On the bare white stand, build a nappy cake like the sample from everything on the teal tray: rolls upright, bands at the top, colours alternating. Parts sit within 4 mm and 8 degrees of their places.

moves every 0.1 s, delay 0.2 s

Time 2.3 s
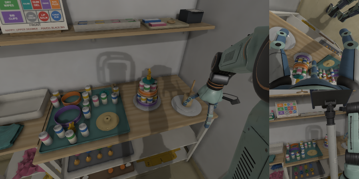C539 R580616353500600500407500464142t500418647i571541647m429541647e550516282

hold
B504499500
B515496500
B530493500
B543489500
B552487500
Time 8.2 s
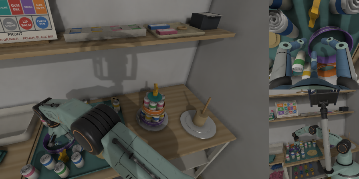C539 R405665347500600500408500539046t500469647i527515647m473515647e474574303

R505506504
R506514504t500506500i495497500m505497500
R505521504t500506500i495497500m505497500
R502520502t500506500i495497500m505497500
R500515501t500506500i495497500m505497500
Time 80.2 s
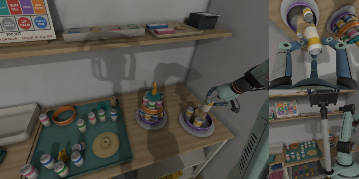C539 R607624372477589539418460541041t500471646i525514646m476514646e570524294

R530534497
R521534511
R513533520
R505528523
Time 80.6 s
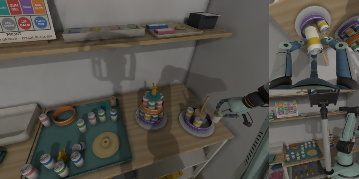C539 R621639370476589538418460541041t500471646i525514646m476514646e582533300

R501522522m510495497
R500514515
R500509507
hold
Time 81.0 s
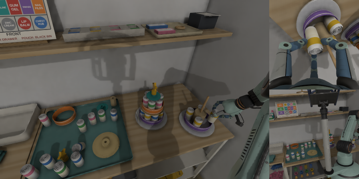C539 R622649378476589538418460541041t500471646i525514646m476514646e587541307

hold
hold
R500500500
hold
hold
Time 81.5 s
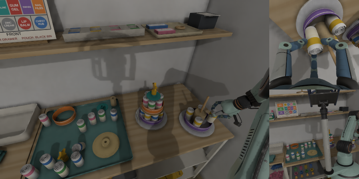C539 R622650379476589538418460541041t500471646i525514646m476514646e587541308

R498500501499500499500
R496501502
R495503502498500499500
R496505501498500499500
R497507501499500499500
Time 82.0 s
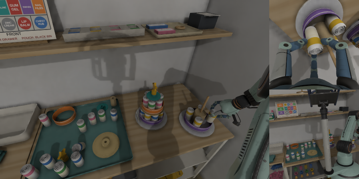C539 R621651380477590537417462542041t500471646i525514646m476514646e586541309

R499509500
R500511500
R500513500
R500515500
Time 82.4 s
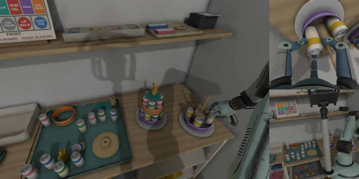C539 R620655380478591536417463542041t500471646i525514646m476514646e586543310

R500515500
R500511500
R500507500
R500503500
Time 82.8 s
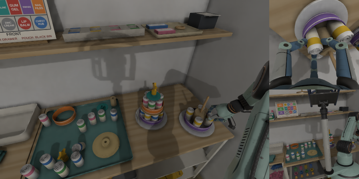C539 R620661380478591536417463542041t500471646i525514646m476514646e588546312

R500501500
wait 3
Rt500505498i494497498m505498498
Rt500501500i499500500m501500500
Rt500498500i502501500m498501500
Rt500496500i503502500m497502500
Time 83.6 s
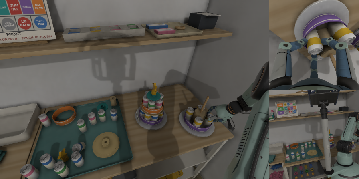C539 R620662380478591536417463542043t500470646i526515646m475514646e588546313

Rt500493500i505503500m493504500
Ri505503500
Rt500497500i503502500
hold
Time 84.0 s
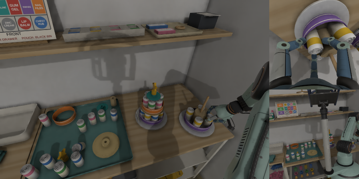C539 R620662380478591536417463542055t500464646i531518646m470518647e588546313

R500498500
R500493500
R500485500
R500477500
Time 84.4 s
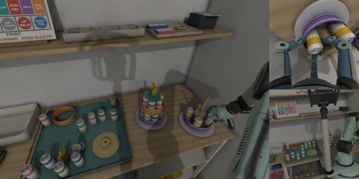C539 R620660380478591536417463542058t500463646i532518646m468519647e588545312

R499469498499500500500
R496463496499501500500
R490464491499503500500
R482470485498506501500
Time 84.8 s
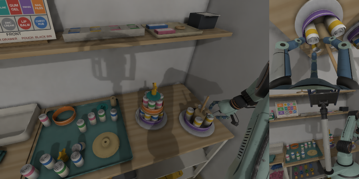C539 R619648379479591536417464543058t500463646i532518646m468519647e584539307

R472479477498509501500
R463490469497511501500
R456497463496513502500
R452501461496514503500
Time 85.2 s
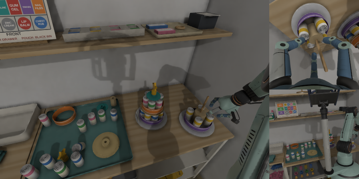C539 R608638369482592536424464554058t500463646i532518646m468519647e572527298

R449503464496515503500
R446504468496515503500
R443505474496515503500
R441505480496515504500
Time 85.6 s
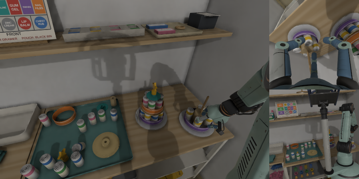C539 R586639354487593534440465572058t500463646i532518646m468519647e557518285

R438504486496515504500
R436504489497515504500
R436504491498515505500
R435504492498516505500
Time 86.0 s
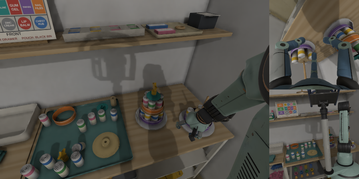C539 R559641346491594532460467585058t500463646i532518646m468519647e547515276

R438503492498515505500
R445502493498512505500
R450502495498511504500
R452502495499511504500
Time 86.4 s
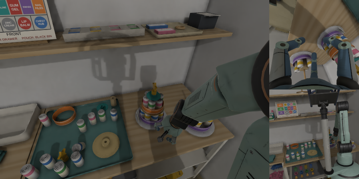C539 R534643343492595532482467593058t500463646i532518646m468519647e542514272

R452502495499511504500
R450503494499512504500
R446504493499513504500
R442505492499513505500
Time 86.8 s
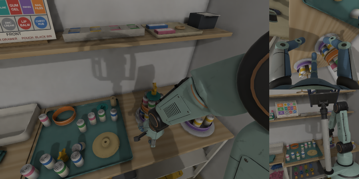C539 R513644340494595532499468595058t500463646i532518646m468519647e538515274

R438505491499515506500
R436505491500516506500
R435505491500516505500
R435505491500516505500
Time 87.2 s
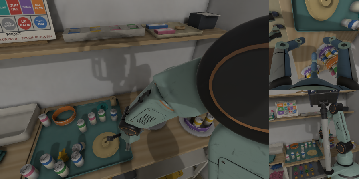C539 R487646337494594533521469593058t500463646i532518646m468519647e528518279

R435505491500516505500
R435505491501516505500
R435505490501516505500
R436505490502515505500
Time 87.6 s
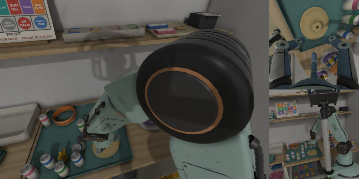C539 R459648333497594535545470584058t500463646i532518646m468519647e511524283

R442507492502514505500
R449509493502512504500
R462510495501509503500
R473510496501506503500
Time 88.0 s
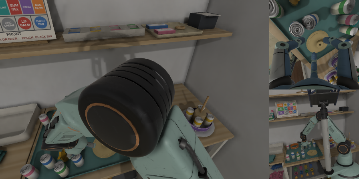C539 R434651330499593538563471572058t500463646i532518646m468519647e494535283

R484509498501504502500
R493508499
hold
R500502500
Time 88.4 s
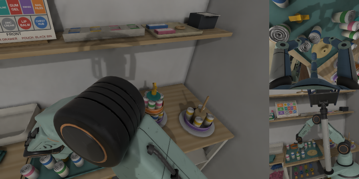C539 R426655329500592539569472567058t500463646i532518646m468519647e488540283

hold
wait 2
R500501501
R500504503500499499500
R499508505500498498500
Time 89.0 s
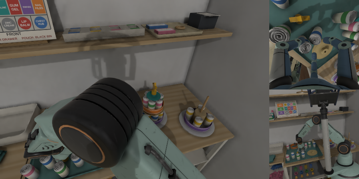C539 R425656329500592539569472567058t500463646i532518646m468519647e487541284

R499511506500498498500
R499511507500498498500
R499511507500497497500
R499509506
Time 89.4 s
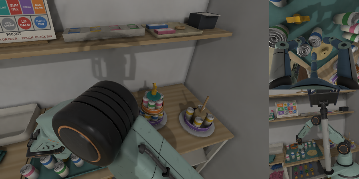C539 R425660331501592539566470569058t500463646i532518646m468519647e485544285

R499506503500499499500
R499502501
hold
hold
